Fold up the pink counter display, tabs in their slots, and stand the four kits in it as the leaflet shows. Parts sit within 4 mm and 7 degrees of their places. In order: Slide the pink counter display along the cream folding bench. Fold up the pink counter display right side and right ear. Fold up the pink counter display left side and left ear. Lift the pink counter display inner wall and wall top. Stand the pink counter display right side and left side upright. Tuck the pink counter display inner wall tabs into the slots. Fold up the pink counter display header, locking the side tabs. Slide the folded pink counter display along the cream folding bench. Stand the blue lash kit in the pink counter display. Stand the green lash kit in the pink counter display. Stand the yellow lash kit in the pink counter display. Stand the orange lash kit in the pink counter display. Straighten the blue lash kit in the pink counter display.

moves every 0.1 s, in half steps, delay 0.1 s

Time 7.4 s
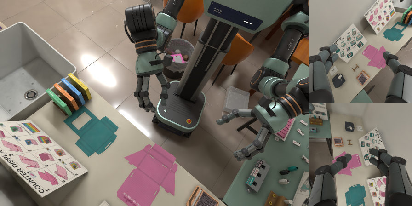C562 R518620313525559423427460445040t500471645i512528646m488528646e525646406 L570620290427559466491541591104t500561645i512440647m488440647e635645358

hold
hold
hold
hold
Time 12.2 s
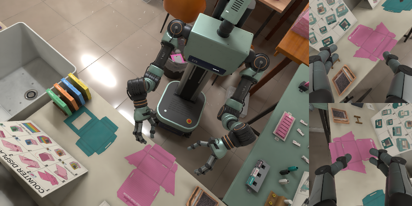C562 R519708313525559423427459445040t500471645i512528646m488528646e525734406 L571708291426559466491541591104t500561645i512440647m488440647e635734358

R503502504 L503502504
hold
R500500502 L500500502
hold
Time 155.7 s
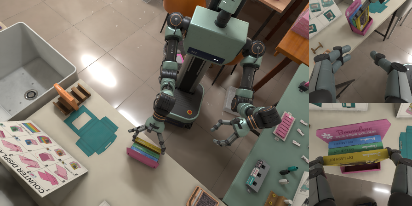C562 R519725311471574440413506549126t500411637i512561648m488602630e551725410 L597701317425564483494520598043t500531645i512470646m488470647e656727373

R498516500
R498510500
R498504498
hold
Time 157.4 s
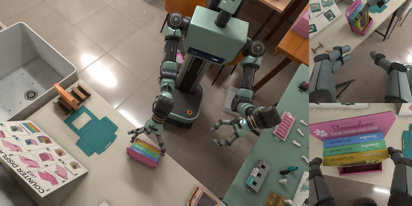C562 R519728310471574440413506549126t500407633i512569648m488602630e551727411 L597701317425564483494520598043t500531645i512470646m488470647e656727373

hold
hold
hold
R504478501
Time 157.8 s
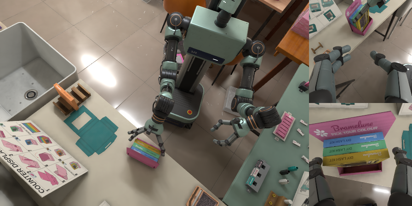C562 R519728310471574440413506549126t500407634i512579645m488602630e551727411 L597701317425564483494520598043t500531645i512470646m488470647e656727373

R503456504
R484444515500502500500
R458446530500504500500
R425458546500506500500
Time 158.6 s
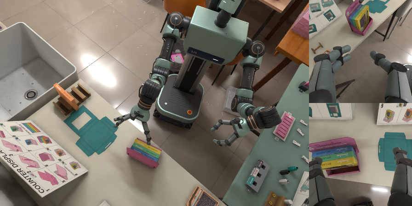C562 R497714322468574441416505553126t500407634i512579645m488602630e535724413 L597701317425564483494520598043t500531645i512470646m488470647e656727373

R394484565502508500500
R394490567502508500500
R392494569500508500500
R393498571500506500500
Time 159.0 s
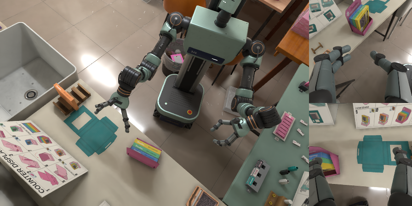C562 R470711338464575444419505559126t500407634i512579645m488602630e512723424 L597701317425564483494520598043t500531645i512470646m488470647e656727373

R399500570500506500500
R397500573500508500500
R397500573500508500500
R395500575500506502500
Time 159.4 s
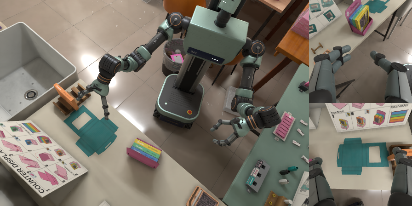C562 R450711351462575446422506562126t500407634i512579645m488602630e500721434 L597701317425564483494520598043t500531645i512470646m488470647e656727373

R397500575500506502500
R397500573500508500500
R399502570498508500500
R412506564498506502500
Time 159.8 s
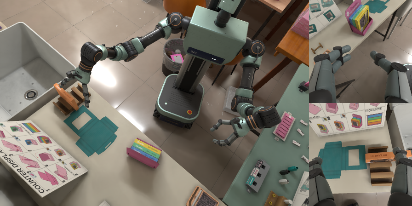C562 R426712367459575448425505566126t500407634i512579645m488602630e489716447 L597701317425564483494520598043t500531645i512470646m488470647e656727373

R430514553500504502500
R462524529
R488530510500502500500
R500522502
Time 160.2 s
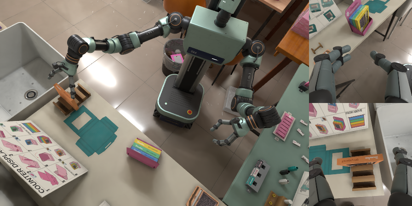C562 R410715378457574449427505568126t500407634i512579645m488602630e484713455 L597701317426564483494520598043t500531645i512470646m488470647e656727373

hold
hold
hold
hold
hold
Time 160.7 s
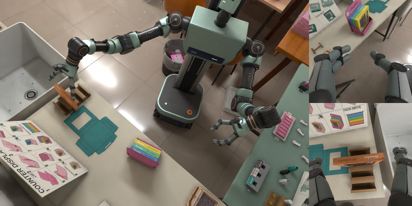C562 R410719378457574449428505569126t500407634i512579645m488602630e485715456 L597701317426564483494520598043t500531645i512470646m488470647e656727373

R504498501
R506498501
hold
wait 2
R502508502
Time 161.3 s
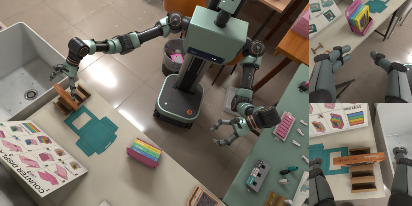C562 R410719378457574449428505569126t500407634i512579645m488602630e485715456 L597701317426564483494520598043t500531645i512470646m488470647e655727373

R502520500
R502522500
R502522502
R503520504
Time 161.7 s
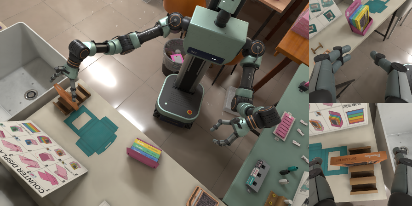C562 R410723378457575449428505569126t500407634i512579645m488602630e485717458 L597701317426564483494520598043t500531645i512470646m488470647e655727373

R505520503
R504510501
hold
hold
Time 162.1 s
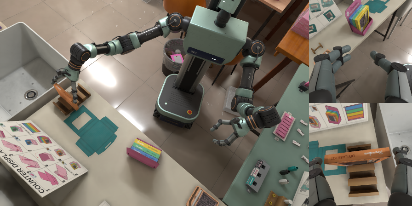C562 R410727378457574449428505569126t500407634i512579645m488602630e485719459 L597701317426564483494520598043t500531645i512470646m488470647e655727373

hold
R502498502t500504503i500497500
Ri500492503
Ri500492503
Ri500491503
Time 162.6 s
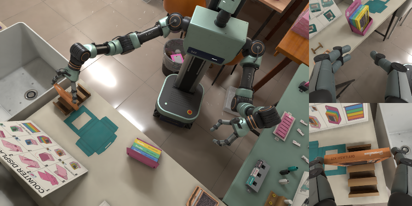C562 R410727378457574449428505569126t500410637i512573647m488602630e485719459 L597701317426564483494520598043t500531645i512470646m488470647e656727373

hold
Ri500495501
Ri500495500
hold
Rt500500501
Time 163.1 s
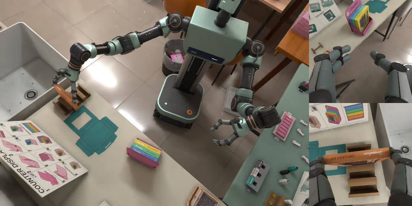C562 R410727378457574449428505569126t500411637i512566648m488602630e485719459 L597701317426564483494520598043t500531645i512470646m488470647e655727373

Ri500495500
Ri500493501
Rt500503502i500494500
Rt500505503i500496500
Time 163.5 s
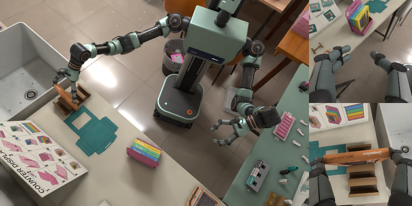C562 R410727378457574449428506569126t500409637i512564647m488602630e485719459 L597701317426564483494520598043t500531645i512470646m488470647e656727373

Ri500486502
Rt500505502
hold
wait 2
Rt500506504
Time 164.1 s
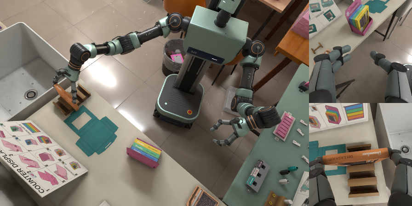C562 R410727378457575449428505569126t500410637i512562648m488602630e485719459 L597701317426564483494520598043t500531645i512470646m488470647e655727373

hold
hold
hold
hold
R502474502
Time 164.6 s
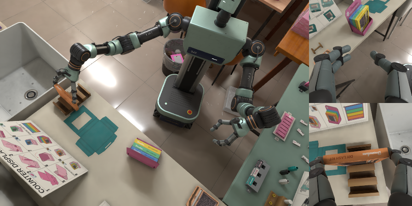C562 R410727378457574449428505569126t500411637i512562648m488602630e485719459 L597701317426564483494520598043t500531645i512470646m488470647e655727373

R502452502
R504442501
R504436501
R502420502
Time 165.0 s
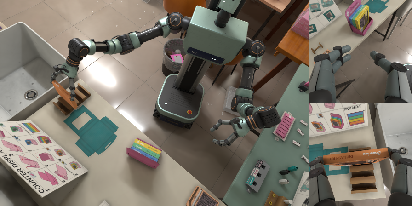C562 R410716378457574449428505569126t500411637i512562648m488602630e485713455 L597701317426564483494520598043t500531645i512470646m488470647e656727373

R504402501
R517398495500498502500
R534404486500496502500
R567442466500494500500
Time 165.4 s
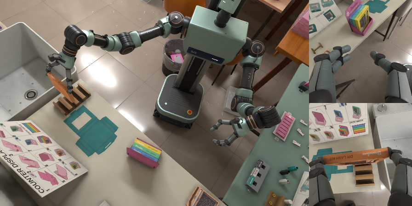C562 R413696376457574448427505568126t500411637i512562648m488602630e486702446 L597701317426564482494520598043t500531645i512470646m488470647e656727373

R597480449500490500500
R607502441500490500500
R607502441500490500500
R611500440500488500500
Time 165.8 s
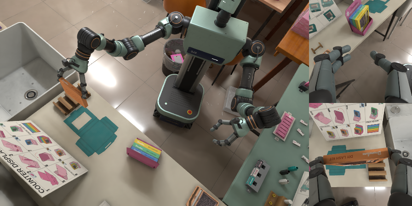C562 R432694365460574446423505563126t500411637i512562648m488602630e490706441 L597701317426564483494520598043t500531645i512470646m488470647e655727373

R612500442500488500500
R610500442500488498500
R606500443500488498500
R609500440500488500500
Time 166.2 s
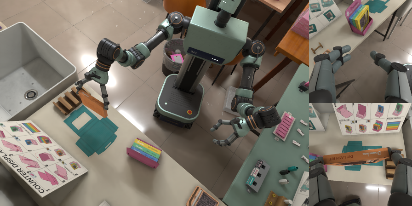C562 R456694352466574442417505556126t500411637i512562648m488602630e500712430 L597701317426564483494520598043t500531645i512470646m488470647e655727373

R606502443500488500500
R604500445500490500500
R604500445500492500500
R599500450
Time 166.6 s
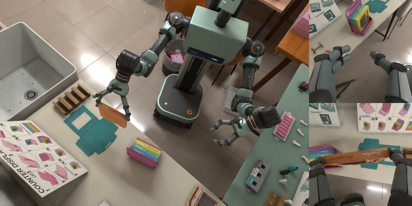C562 R480695339470574440413505549126t500411637i512562648m488602630e514715419 L597701317426564483494520598043t500531645i512470646m488470647e655727373

R592502456500498498500
R590504456
R590504456
R592502456
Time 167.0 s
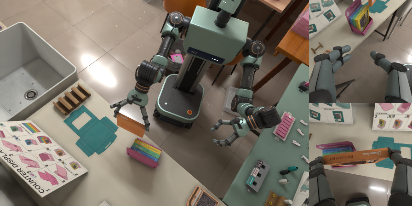C562 R500696328472575440412505548126t500411637i512562648m488602630e531715411 L597701317426564483494520598043t500531645i512470646m488470647e655727373

R590502456
R579510462
R568516468
R537526481
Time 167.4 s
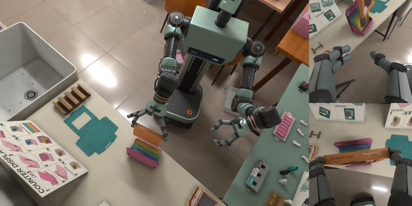C562 R521699318471575440412505548126t500411637i512562648m488602630e549713406 L597701317425564483494520598043t500531645i512470646m488470647e655727373

R513534494
R500522500
R498506502
hold
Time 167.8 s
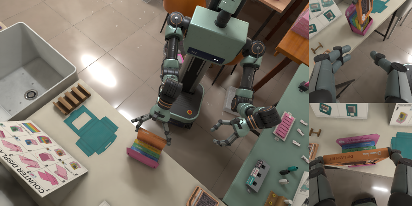C562 R522704316472574440412505548126t500411637i512562648m488602630e551716407 L597701317425564483494520598043t500531645i512470646m488470647e655727373

hold
hold
hold
R497498505
hold
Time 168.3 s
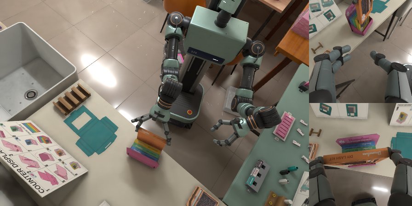C562 R522704317472574440412506548126t500411637i512562648m488602630e551716407 L597701317425564483494520598043t500531645i512470646m488470647e656727373

hold
hold
R498510502
R498522502
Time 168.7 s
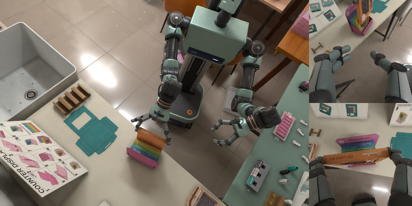C562 R522705317472575440412506548126t500411637i512562648m488602630e551717407 L597701317425564483494520598043t500531645i512470646m488470647e656727373

R498528502
R498530500
R500534500
R500532500
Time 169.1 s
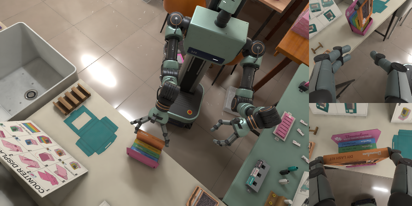C562 R521712316472575440412506548126t500411637i512562648m488602630e552722409 L597701317425564483494520598043t500531645i512470646m488470647e656727373

R498532500
R498528500
R500516500
hold
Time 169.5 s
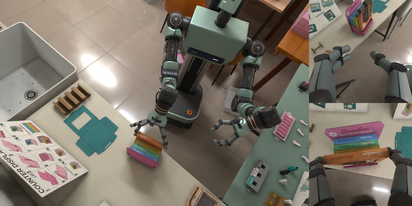C562 R521718316472574440412506548126t500411637i512562648m488602630e552726410 L597701317425564483494520598043t500531645i512470646m488470647e656727373

R500498502
hold
hold
R500506502498502498500
R500518502
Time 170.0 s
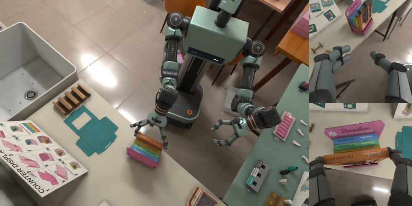C562 R521719316472574439413506548126t500411637i512562648m488602630e552726411 L597701317425564483494520598043t500531645i512470646m488470647e656727373

R500524502
R501524504
R501526504
R500524502
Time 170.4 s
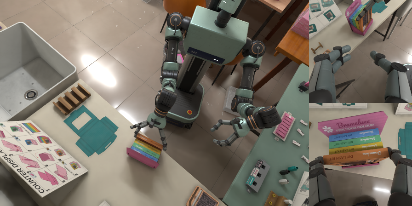C562 R521724316472574439413507549126t500411637i512562648m488602630e553729412 L597701317425564483494520598043t500531645i512470646m488470647e656727373

R500520502
R500514502
hold
hold
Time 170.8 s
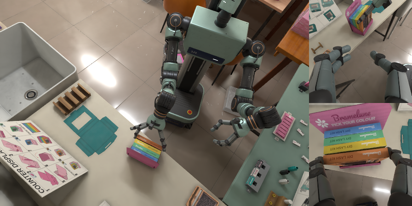C562 R521728316472574439413507549126t500411637i512562648m488602630e554732414 L597701317425564483494520598043t500531645i512470646m488470647e656727373

hold
Rt500496496i500505500
Rt500493494i500504501
Rt500491492i500502501
Rt500495497i500505500
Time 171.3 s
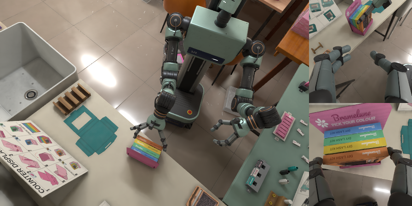C562 R521728316472574439413507549126t500407634i512565648m488602630e554732414 L597701317425564483494520598043t500531645i512470646m488470647e656727373

Rt500501501i500509498
Rt500503503i500510497
Rt500503503i500510497
hold
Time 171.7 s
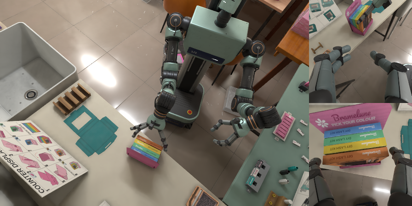C562 R521728316472574439413507549126t500406633i512575646m488602630e554732414 L597701317425564483494520598043t500531645i512470646m488470647e656727373

Rt500501501i500504498
hold
hold
R496494487
R491490469
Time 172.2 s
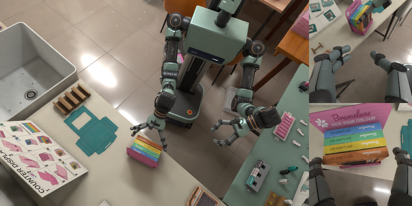C562 R521728314472574439413507549126t500407634i512579644m488602630e553730413 L597701317425564483494520598043t500531645i512470646m488470647e656727373

R488490464
R484494464
R482498465
R484500468
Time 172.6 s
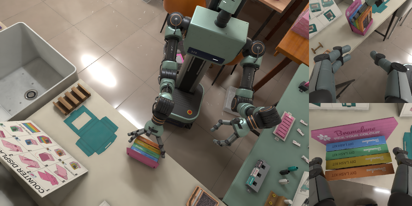C562 R518727307472574440413506549126t500407634i512579644m488602630e550724410 L597701317425564483494520598043t500531645i512470646m488470647e656727373

R485504474
R489506482
R490504492
R494500501
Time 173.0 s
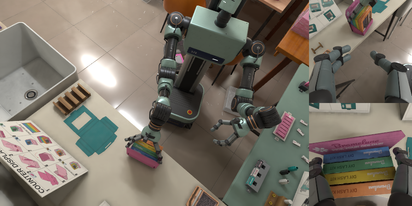C562 R515729301472574439413506549126t500407634i512579644m488602630e547718408 L597701317425564483494520598043t500531645i512470646m488470647e656727373

R495498507
R497498507
R497498505
hold
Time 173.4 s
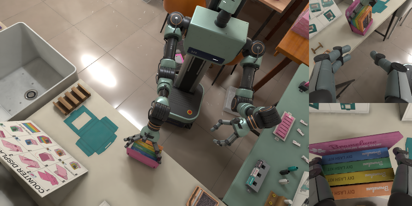C562 R514729301472574439413507549126t500406634i512579644m488602630e546718408 L597701317425564483494520598043t500531645i512470646m488470647e656727373

hold
hold
R499496504502504502500t500501500
R499494506503506504500
R501494508501504504500
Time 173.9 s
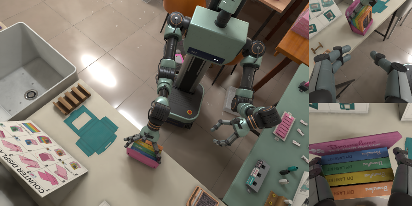C562 R514729301471574440413506550126t500406634i512579644m488602630e546718408 L597701317425564483494520598043t500531645i512470646m488470647e656727373

R501496508501504504500
Rt500499500
hold
hold
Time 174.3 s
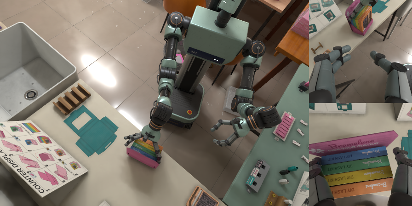C562 R514728302467574442415503552126t500406634i512579644m488602630e547718408 L597701317425564483494520598043t500531645i512470646m488470647e656727373

hold
Rt500501501i500493503
Rt500502502i500492503
Rt500503502i500481507
Ri500481505
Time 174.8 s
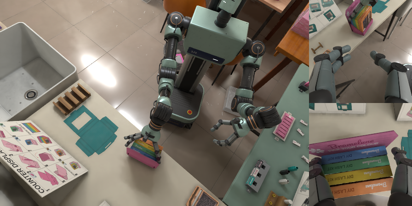C562 R514728302467574442415503552126t500406635i512573647m488602630e547718408 L597701317425564483494520598043t500531645i512470646m488470647e656727373

Rt500502500i500484504
Rt500500499i500489502
Rt500500498i500487501
Rt500499499i500484502
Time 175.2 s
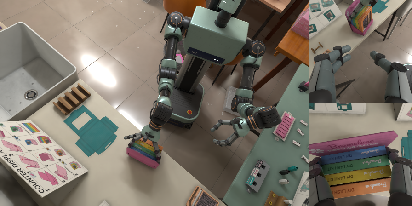C562 R514728302467574442415503552126t500407634i512559651m488602630e547718408 L597701317425564483494520598043t500531645i512470646m488470647e656727373

Ri500483502
R500496502500500500500t500502502i500481501
Rt500503503i500482501
hold
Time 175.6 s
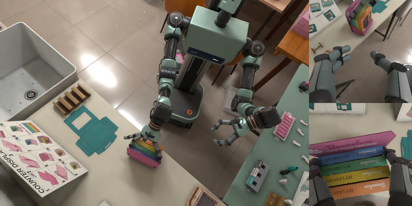C562 R514728302467574442415503552126t500403631i512553651m488602630e547718408 L597701317425564483494520598043t500531645i512470646m488470647e655727373

hold
hold
R503498504
hold
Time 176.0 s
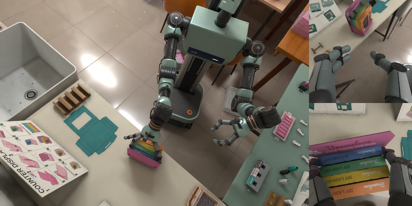C562 R514728302467574442415503552126t500402631i512551652m488602630e547718408 L597701317425564483494520598043t500531645i512470646m488470647e656727373

hold
hold
R500494502
R500492502
R498492502
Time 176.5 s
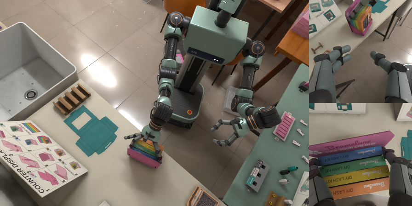C562 R514728302467574442415503552126t500402631i512551652m488602630e547718408 L597701317425564483494520598043t500531645i512470646m488470647e656727373

R498494502
R498496502
R498498502
R498502502
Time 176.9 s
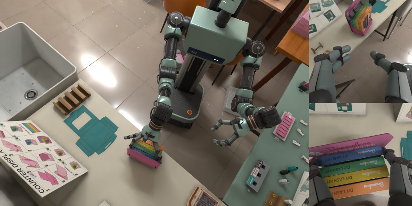C562 R514727302467574442415503552126t500402631i512551652m488602630e547717407 L597701317425564483494520598043t500531645i512470646m488470647e656727373

R500504502
R500504502
hold
hold
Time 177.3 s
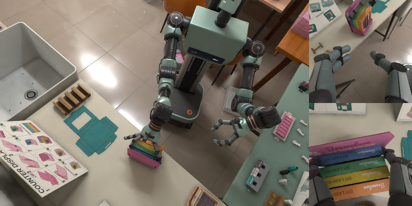C562 R514728302467574442415503552126t500402631i512551652m488602630e547717407 L597701317425564483494520598043t500531645i512470646m488470647e656727373

hold
Rt500504503i500505501
Rt500506504i500509499
Rt500508505i500512498
Rt500508505i500514497
Rt500504503i500512497
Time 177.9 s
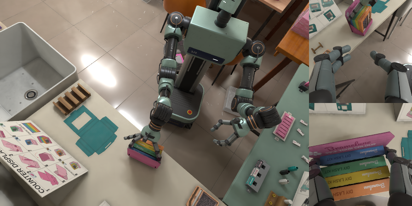C562 R514728302467574442415503552126t500406633i512559651m488602630e547717407 L597701317425564483494520598043t500531645i512470646m488470647e656727373

Rt500500501i500506499
Rt500496498i500504500
Rt500493495i500502500
Rt500491493i500505499
